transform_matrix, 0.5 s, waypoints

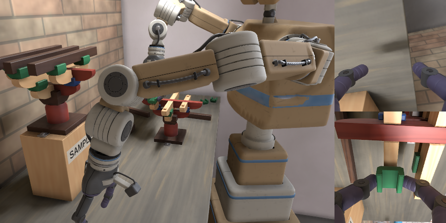R 416 10 182, 8 25 -96, -96 27 -1, 27, tips 0 -23 145, 0 21 146. L 542 455 65, 24 -11 -97, 43 90 0, 58, tips 0 38 146, 0 -37 146. Base. Camera 402 909 487, -4 -93 -37, -100 4 1
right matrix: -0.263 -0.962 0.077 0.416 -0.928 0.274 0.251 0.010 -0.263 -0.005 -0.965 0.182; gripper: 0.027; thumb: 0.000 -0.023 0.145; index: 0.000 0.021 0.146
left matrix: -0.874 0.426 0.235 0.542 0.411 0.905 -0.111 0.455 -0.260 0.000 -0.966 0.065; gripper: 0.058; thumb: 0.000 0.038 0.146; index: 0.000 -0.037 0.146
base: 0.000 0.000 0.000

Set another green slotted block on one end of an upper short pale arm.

right matrix: -0.263 -0.962 0.078 0.415 -0.928 0.274 0.252 0.011 -0.263 -0.006 -0.965 0.194; gripper: 0.059; thumb: 0.000 -0.041 0.145; index: 0.000 0.040 0.146
left matrix: -0.873 0.427 0.235 0.491 0.412 0.904 -0.111 0.416 -0.260 0.000 -0.966 0.119; gripper: 0.059; index: 0.000 -0.038 0.146
